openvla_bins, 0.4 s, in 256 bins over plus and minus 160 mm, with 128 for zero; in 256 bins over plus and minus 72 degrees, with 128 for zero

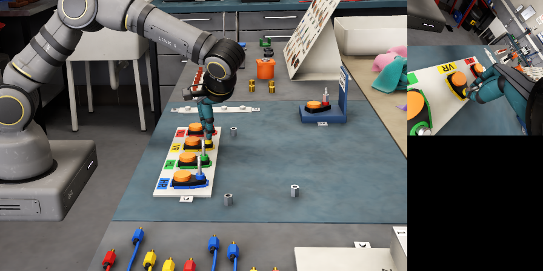R 9 -7 1184, 4 93 36, -26 -34 90, 3, tips 12 27 104, 13 48 106, 5 37 56. Base. Camera 469, -4 -93 -37

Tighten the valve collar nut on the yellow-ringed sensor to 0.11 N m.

128 128 128 131 205 158 0 128 128 128 128 128 128 128 128 127 128 128 128
